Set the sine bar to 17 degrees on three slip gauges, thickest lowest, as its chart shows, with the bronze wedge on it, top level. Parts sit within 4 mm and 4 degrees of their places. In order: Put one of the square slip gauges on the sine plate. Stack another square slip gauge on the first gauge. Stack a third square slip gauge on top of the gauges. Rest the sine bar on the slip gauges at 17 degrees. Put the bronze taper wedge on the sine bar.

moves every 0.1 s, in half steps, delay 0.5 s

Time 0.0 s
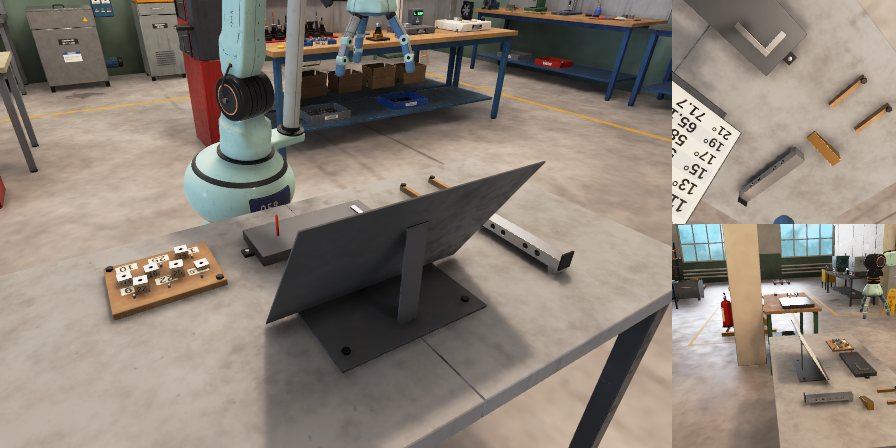C530 R518539484500600500570500571142t500418647i571541647m429541647e451479540

hold
B501503496
B502509486
B504517473
B506524462
B507527458
B507526460
B505521467
B503514478
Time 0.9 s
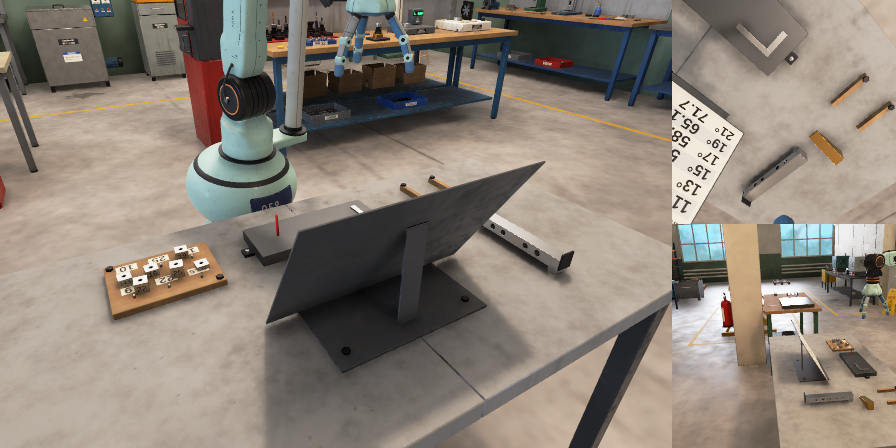C530 R518539483500600500572500569142t500418647i571541647m429541647e453479540

hold
hold
hold
hold
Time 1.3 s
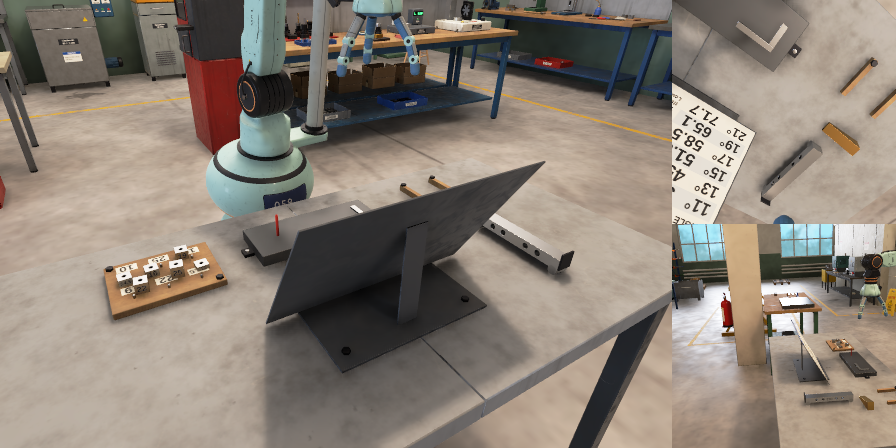C530 R521540481500600500580500560142t500418647i571541647m429541647e462479545

hold
hold
hold
R496502498t500501500i499500500m501500500
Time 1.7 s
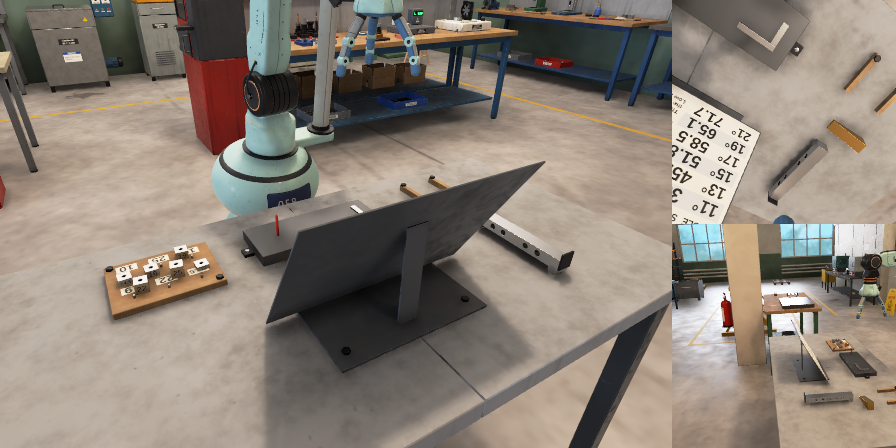C530 R520539480500600500582500558142t500418647i571541647m429541647e465479546

R482508493500502500500t500512500i490494500m510494500
R461518486500506500500
R439530475500510500500t500510499i491495499m509495499
R421538467500514500500t500507499i491495499m509495499
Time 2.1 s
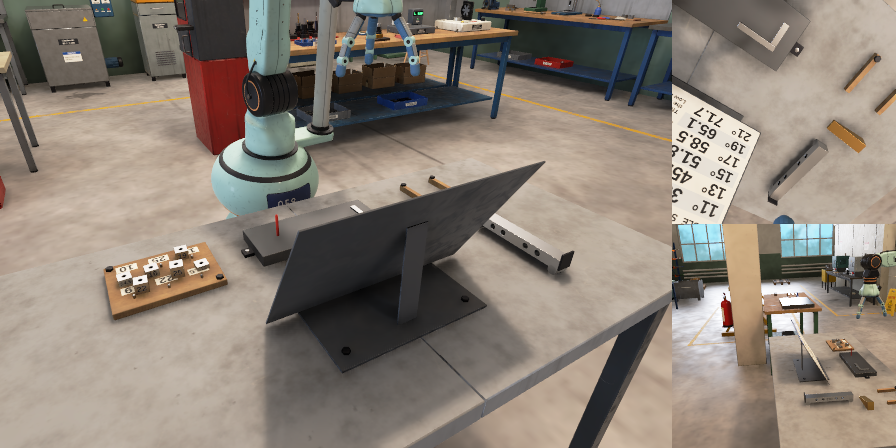C530 R521539480500600500582500558142t500418647i571541647m429541647e465479546

R410544464500516500500t500506500i490494500m510494500
R406544464498514502500t500505500i496497500m504497500
R408544464498514502500t500506500i495497500m505497500
R406546462500516502500i499500500m501500500
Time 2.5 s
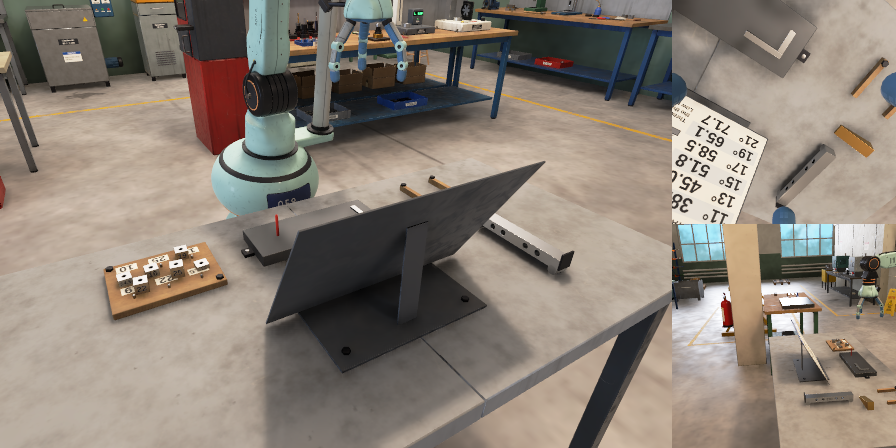C530 R513543476500600500584500554123t500430647i560535647m440535647e463479548

R406546462500516502500t500503501i488494500m512494500
R408544462498514502500t500501500i498499500m502499500
R408544462498514502500t500503500i495497500m505497500
R406546462498514502500t500502500i504502500m496502500
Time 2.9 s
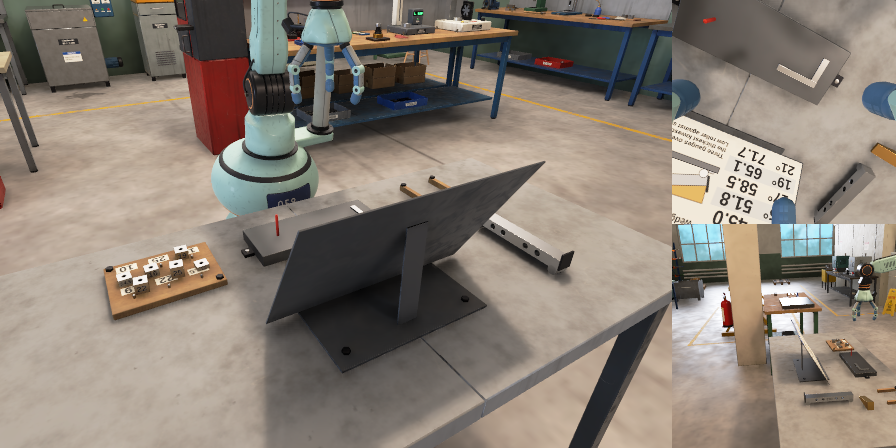C530 R495552469500600500589500546107t500437647i553530647m447530647e462479549

R406546462498516502500
R406546462500516502500
R406546462500514502500
R406544462498514502500
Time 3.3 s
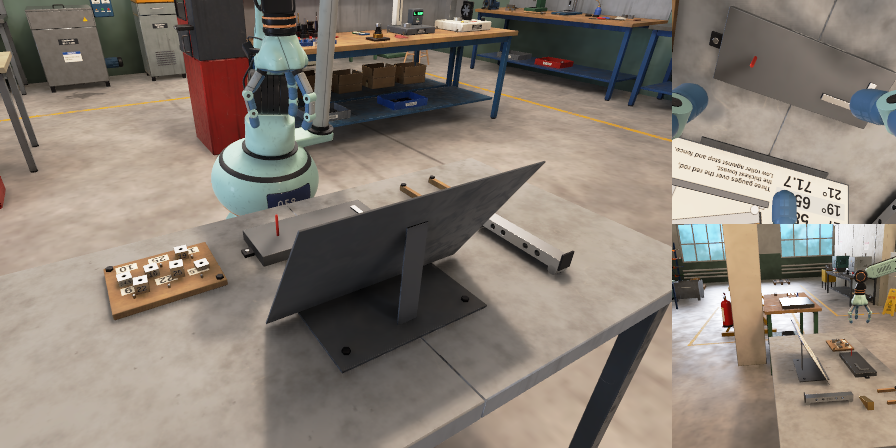C530 R475562461501600500594499535094t500441647i546527647m454527647e463479546

R406544462498516502500
R408546462500516502500
R408546462500514502500
R406544462498514502500
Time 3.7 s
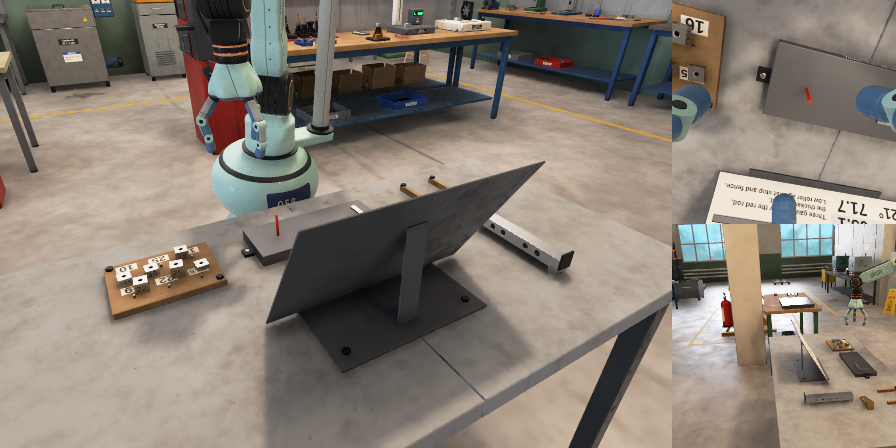C530 R454572453501600501597499524098t500443647i549528647m451528647e462481536

R408544462498514502500
R416542465498514502500
R437532473500510502500
R459520482500506502500
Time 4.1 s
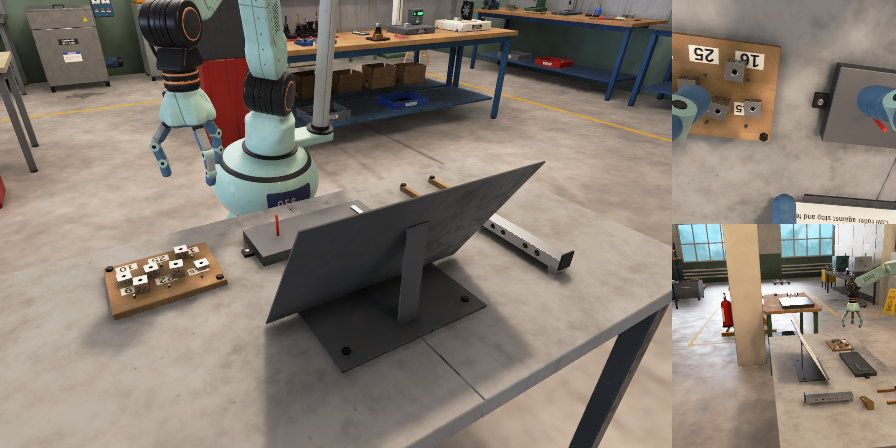C530 R434582445501600501599499513098t500443647i549529647m451528647e456485523

R482510491498504502500
hold
R500500500
hold
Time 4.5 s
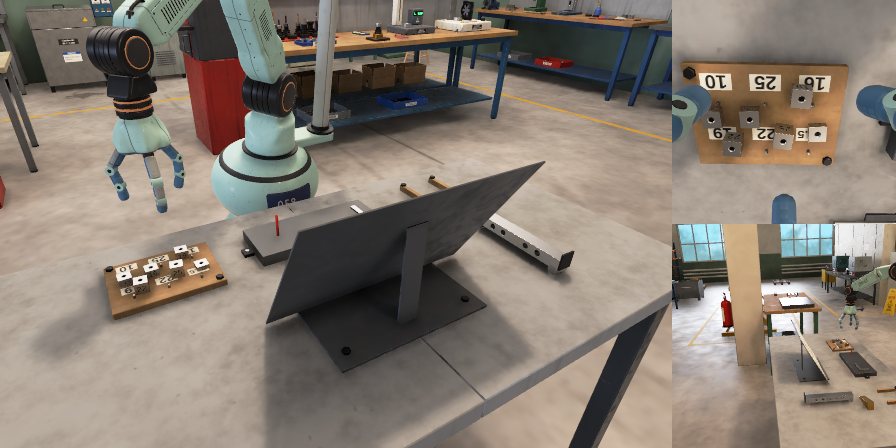C530 R415591437501600500600499502098t500443647i549529647m451528647e447492511

R502500498500502500500t500507500i495497500m505497500
R508506494500516500500t500513500i490494500m510494500
R515512487500532500500i490494500m510494500
R523518479500548500500t500510500i490494500m510494500
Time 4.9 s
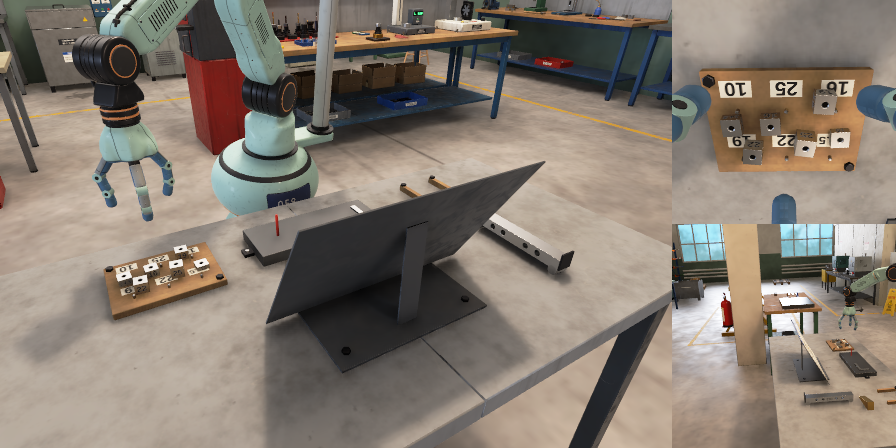C530 R411593435500600500600500500098t500443647i549529647m451528647e444494508

R527522473500560500500t500511500i490494500m510494500
R529524471500564500500t500512500i489494500m511494500
R531524473500564498500t500513500i489494500m511494500
R531524473500566498500t500504499i496498499m504498499
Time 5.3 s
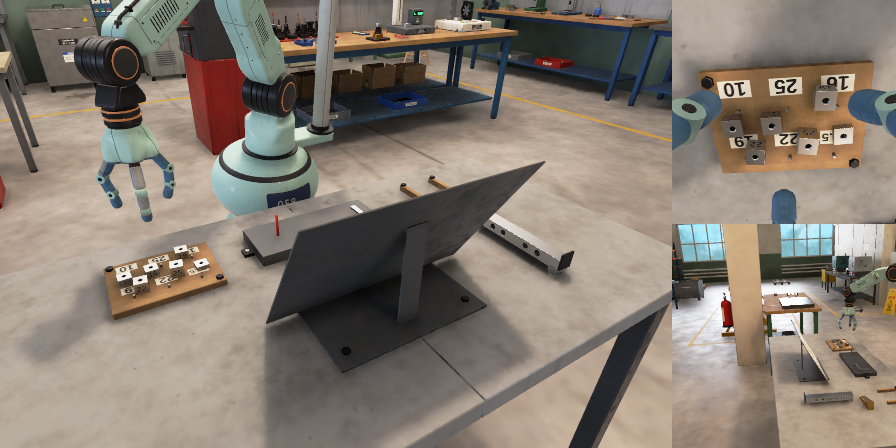C530 R412594434500600500600500491082t500452647i543525647m457525647e444495507

R529524473500566500500t500513495i484491494m516491494
R529528475500564500500t500505498i494497498m506497498
R527528475498558500500t500513496i485491494m515491494
R519530481498542500500t500499501i500499501m500499501
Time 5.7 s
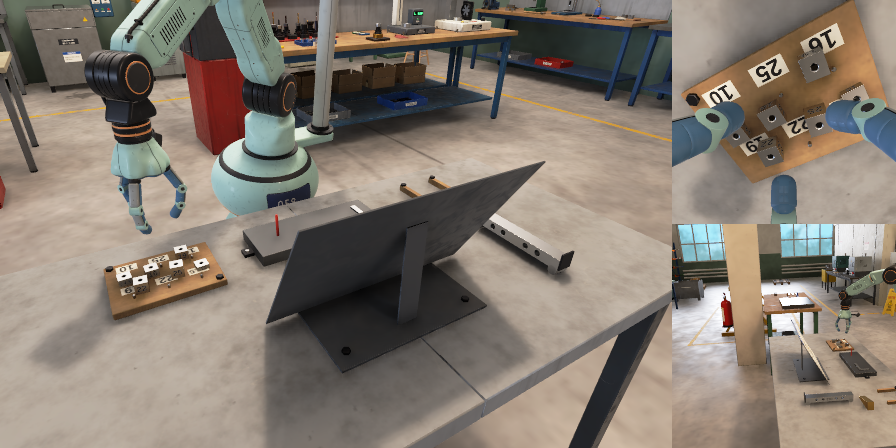C530 R419598429500600500586501449054t500466647i531518647m469518647e445498503

R510528490500522500500t500494503i506503504m494503504
R504518496500508498500
hold
R500500502
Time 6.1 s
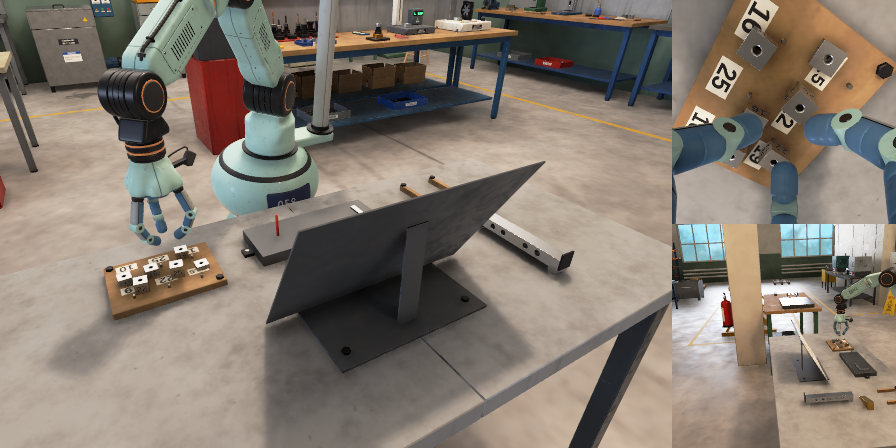C530 R425604423500600501552501414030t500477644i519512644m481511644e447502498

Ri501501500m499501500
R500502500
R498514500
R498526500500498500500
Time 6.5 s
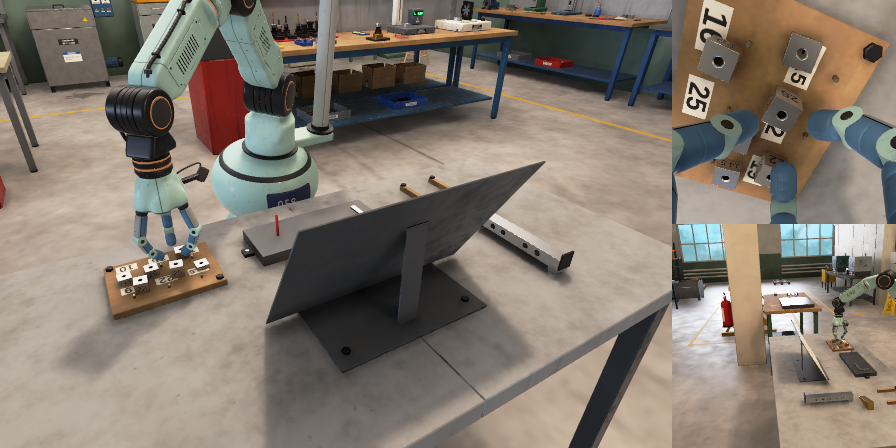C530 R427609421500600500538500407037t500473646i523513647m477513647e447505494

R498536500
R500538500
R500532500
R500524500
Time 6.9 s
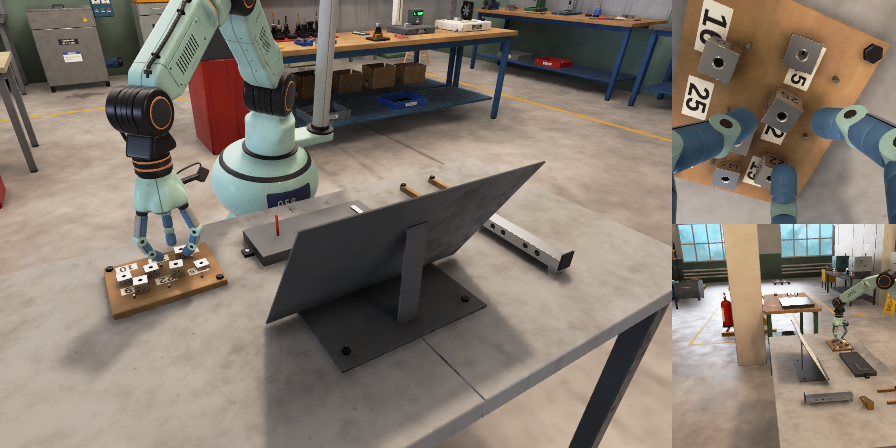C530 R427609421500600500538500407039t500472647i524514647m476514647e447505495

R500514500
hold
hold
Rt500505500i495497500m505497500
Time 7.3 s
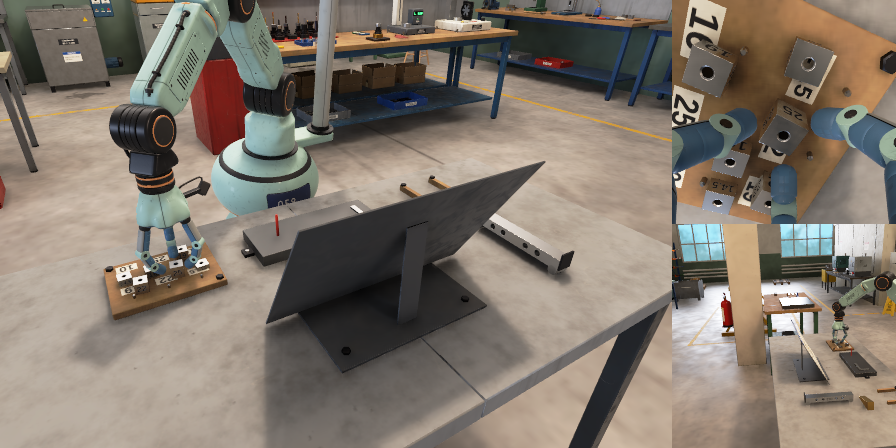C530 R427617421500600500539500408040t500472647i524514647m476514647e447507492

hold
Rt500505500i495497500m505497500
Rt500505500i495497500m505497500
Rt500505500i495497500m505497500
Rt500505500i499500499m501500499
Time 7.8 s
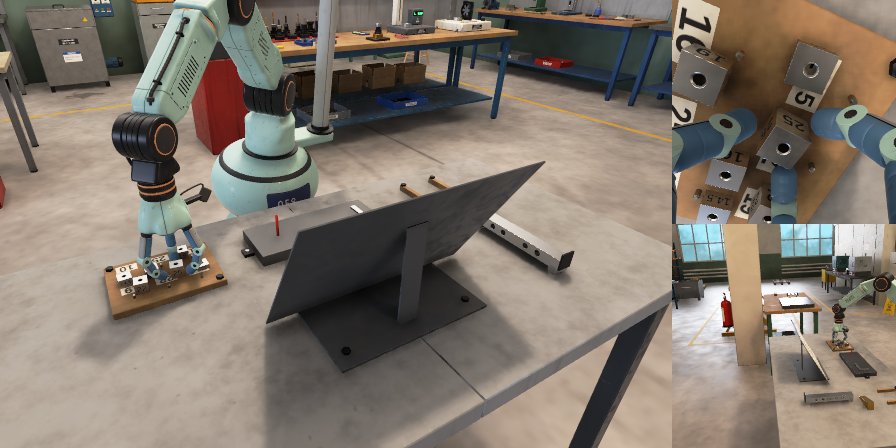C530 R427620421500600500539500408039t500472647i524514647m476514647e446509491

Rt500503498i494497497m506497497
Rt500507496i488493494m512494494
Rt500510494i482490491m517491491
hold
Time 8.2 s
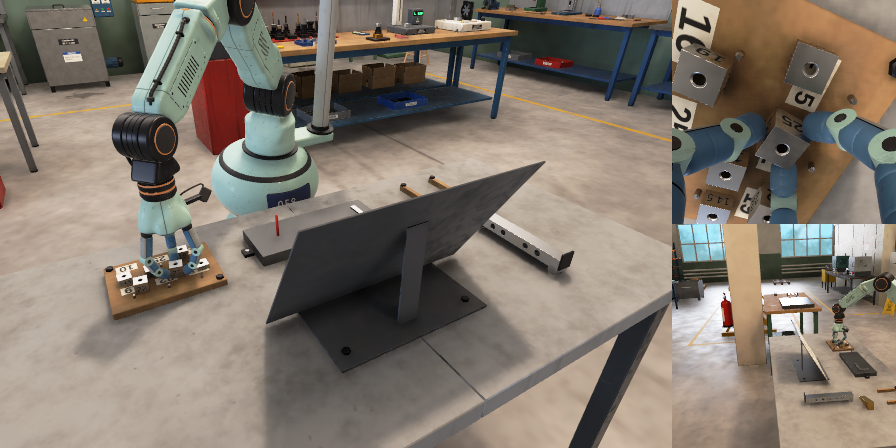C530 R427620421500600500539500408027t500479647i519511648m481510647e446509491

Ri483493491
Rt500509496m516493492
hold
Rt500508497m517494492
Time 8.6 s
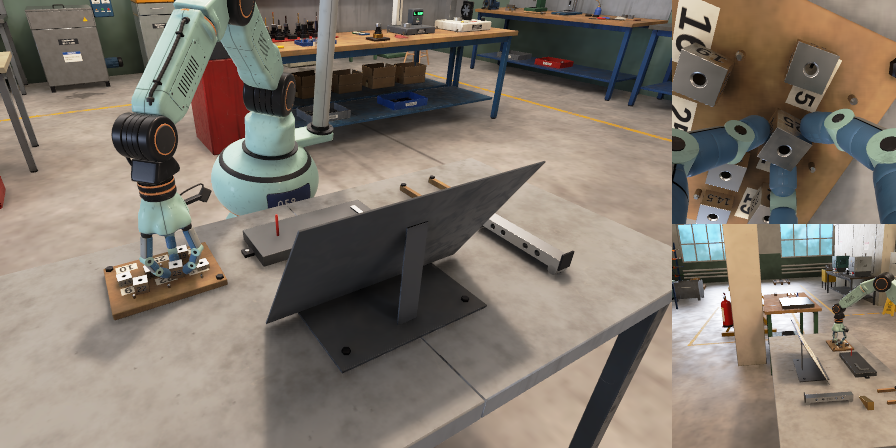C530 R427620421500600500539500408023t500482646i518509647m483509646e446509491

hold
R500496500
R500484500
R500466500
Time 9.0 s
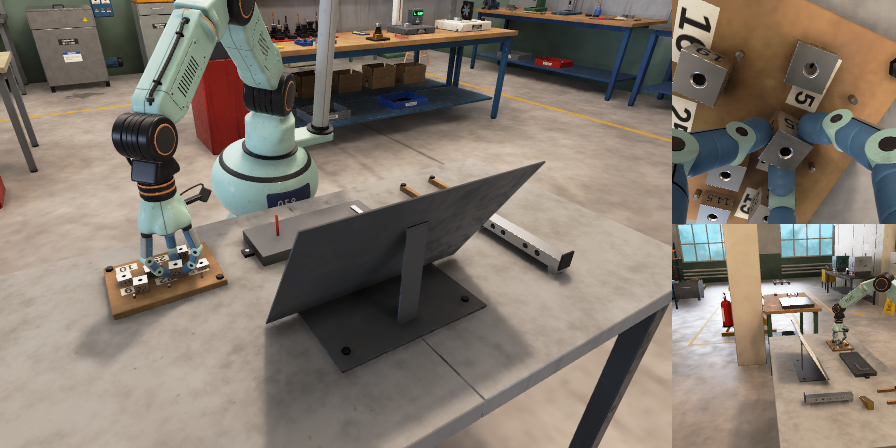C530 R427620421500600500539500408021t500483645i517509646m483508646e446509491

R500444502
R506426506i482494492m517495492
R525426519500498500500
R548438536500496500500
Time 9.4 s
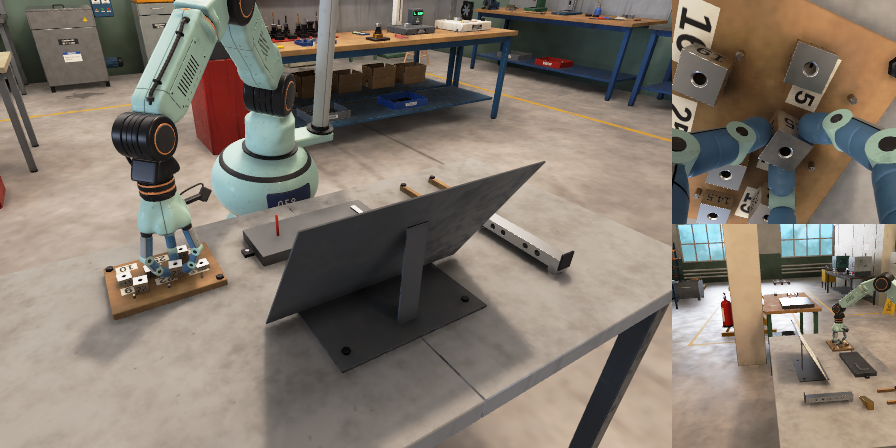C530 R427619421500600500539500408021t500483645i517509646m483508646e446509491

R568462549500494500500
R580486557502492500500
R583498559502494500500i482494491m518495492
R581500561502494500500
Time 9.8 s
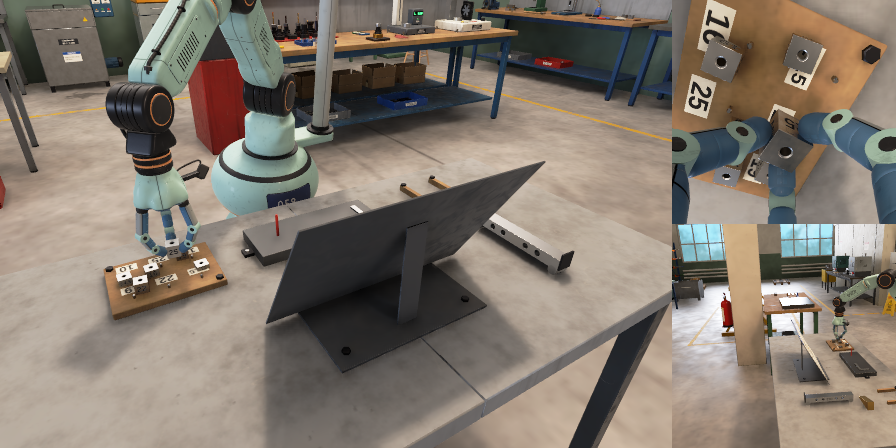C530 R428606422500600500539500408021t500483645i517509647m483508646e448504495

R583500561502494500500
R583500559500494500500
R576500557500494498500
R568500553502494498500
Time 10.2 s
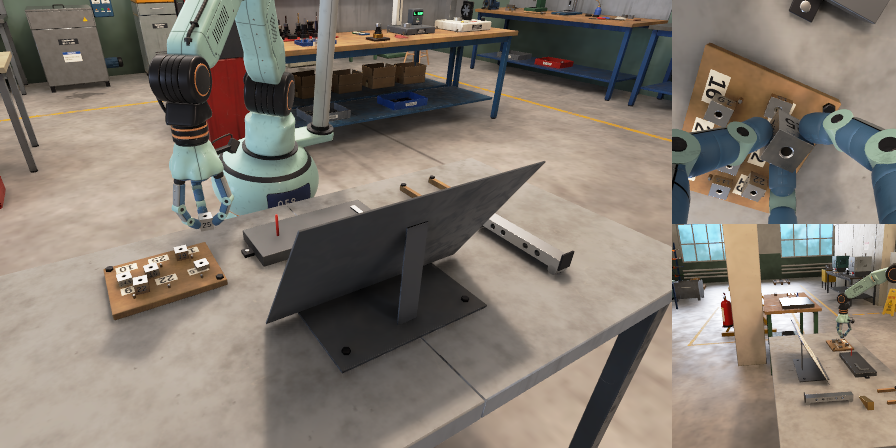C530 R443599433500600500543500410021t500483645i518509647m483509646e455494506

R550506538
R531510521502498500500
R514506507
R504502502500498498500
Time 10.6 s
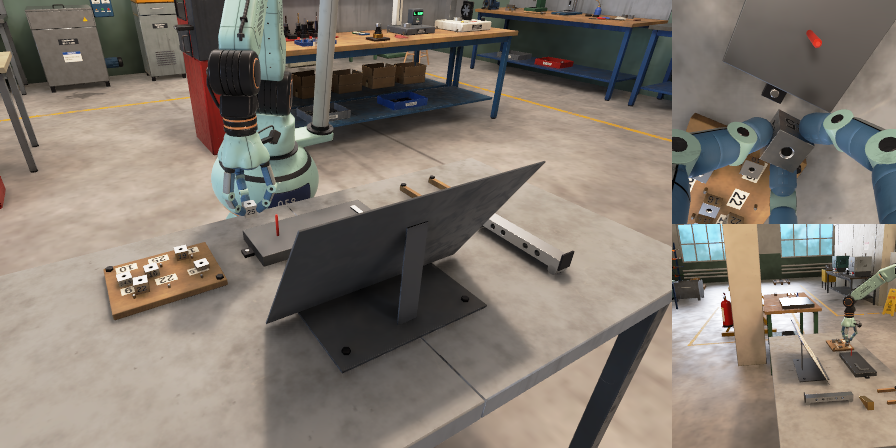C530 R461599446499600499547500412021t500484645i517510647m483509646e462488517

Rt500506497m518496492
hold
hold
R500502500500500498500
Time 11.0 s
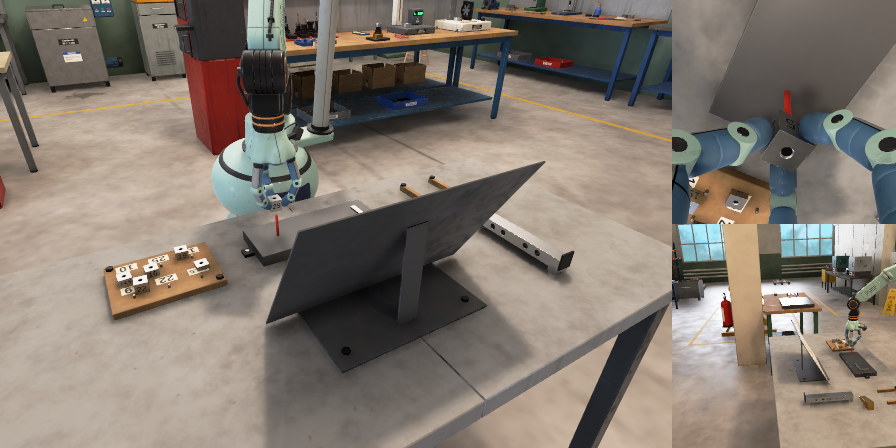C530 R471601454499600500550500413021t500484645i517510647m483509646e465486523

R498506500498498498500
R498510500498498498500
R498510500498498496500i481495491
R498508500498498496500
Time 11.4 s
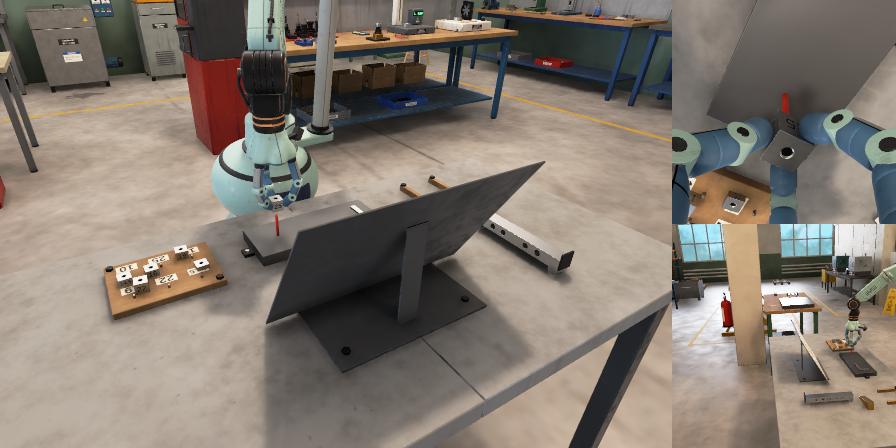C530 R471601454500600500550500413021t500484645i518510647m483509646e465486523

R500508502498498498500
R500508500t500505498
R500510500
R500510500
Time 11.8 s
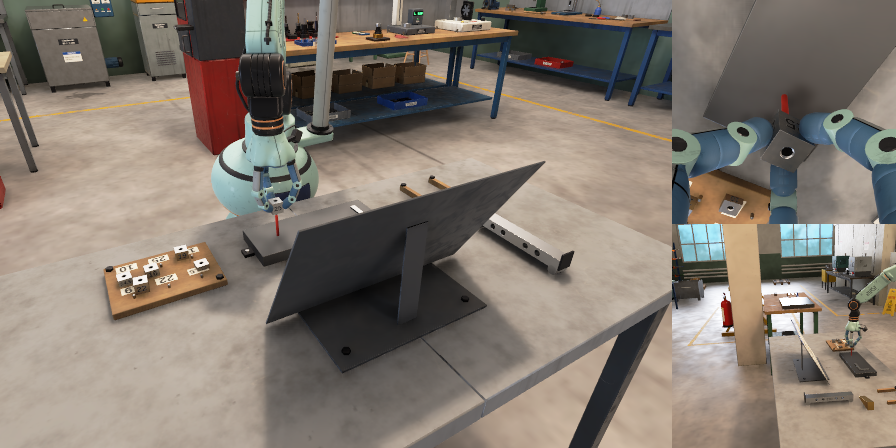C530 R470602454502600499551498414021t500484645i518510647m483509646e465486523

R500508500
Rm518496492
Rt500505498
hold
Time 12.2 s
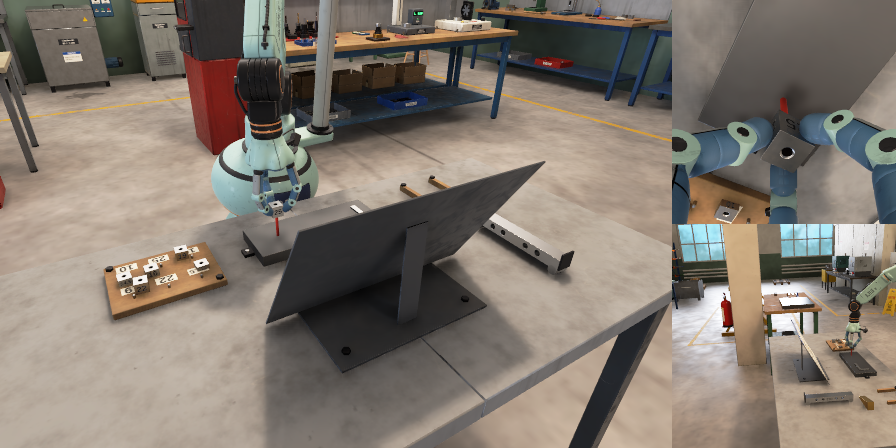C530 R470604454503600498552496415021t500483645i517510647m483509646e465486522

hold
R500514500i480495490
R500530500t500504498
R500536500m519497491
R500536500
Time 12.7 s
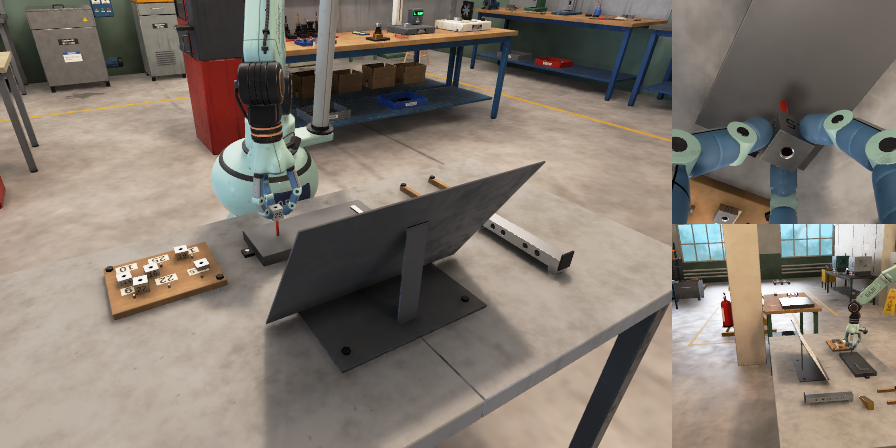C530 R470606454503600498552496415021t500483645i517510647m483509646e465487521

R500534500
R500528500t500503499i485495493m513496494
R500516500t500501499i495499498m505499498
Rt500499500i501501500m499501500
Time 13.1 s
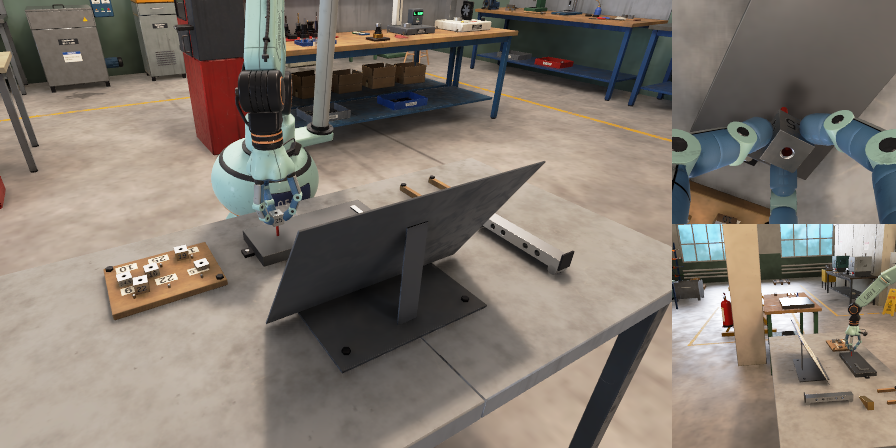C530 R470610454503600498552496415021t500483645i517510647m483509646e465488519

Rt500497500i502502500m497502500
Rt500495500i504503500m496503500
Rt500494501i504503500m496503500
Rt500495501
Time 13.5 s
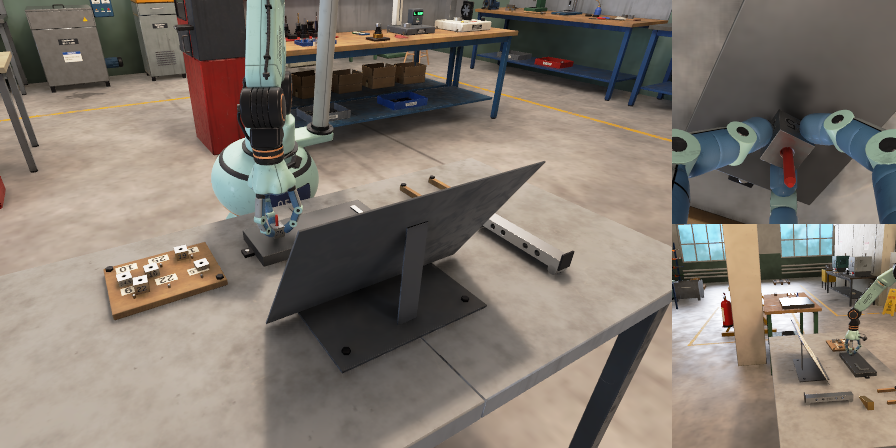C530 R470617453503600498552496415022t500483645i518510647m483509646e466490514

Ri501501500
R500498500t500494500i503502499m497502500
R500482498t500495500i503501500m497502500
R500464496500500502500t500499500i501500500m499501500
